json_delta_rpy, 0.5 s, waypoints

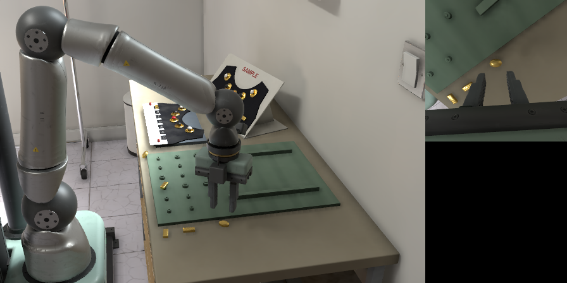R 409 -81 61, 0 0 -100, 85 -52 0, 32. Camera 213 -959 671, 17 87 -45, 98 -19 0

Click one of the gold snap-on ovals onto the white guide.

{"arm": {"position": {"x": 0.7, "y": 0.4, "z": -44.2}, "rotation": {"roll": -0.1, "pitch": 0.0, "yaw": 0.0}, "grip": 0.26}}
